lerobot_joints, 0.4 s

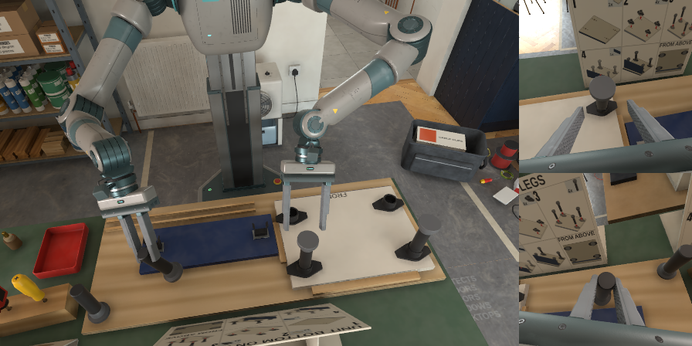R joints 47 35 -41 90 43 -75 -130, 782 -270 1032, 55 14 -82, -19 -94 -29, 30. L joints 85 32 -107 98 45 -54 -95, 749 125 1026, 58 -13 -80, -6 -99 12, 84. Torso joints 875. Base. Camera 1227 -32 1749, -68 7 -73, 13 99 -3
{"right_j1.pos": 47.1, "right_j2.pos": 35.2, "right_j3.pos": -40.9, "right_j4.pos": 90.4, "right_j5.pos": 42.7, "right_j6.pos": -74.8, "right_j7.pos": -129.6, "right_grip.pos": 24, "left_j1.pos": 84.8, "left_j2.pos": 32.1, "left_j3.pos": -107.1, "left_j4.pos": 98.1, "left_j5.pos": 45.3, "left_j6.pos": -54.1, "left_j7.pos": -95.3, "left_grip.pos": 66, "t1.pos": 874.9, "forward.pos": 0.0, "left.pos": 0.0, "turn_left.pos": 0.0}

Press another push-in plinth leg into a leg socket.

{"right_j1.pos": 43.3, "right_j2.pos": 33.7, "right_j3.pos": -34.4, "right_j4.pos": 96.4, "right_j5.pos": 50.2, "right_j6.pos": -77.4, "right_j7.pos": -118.9, "right_grip.pos": 0, "left_j1.pos": 83.9, "left_j2.pos": 40.5, "left_j3.pos": -100.7, "left_j4.pos": 107.1, "left_j5.pos": 53.7, "left_j6.pos": -49.9, "left_j7.pos": -87.0, "left_grip.pos": 66, "t1.pos": 874.5, "forward.pos": 0.0, "left.pos": 0.0, "turn_left.pos": 0.0}
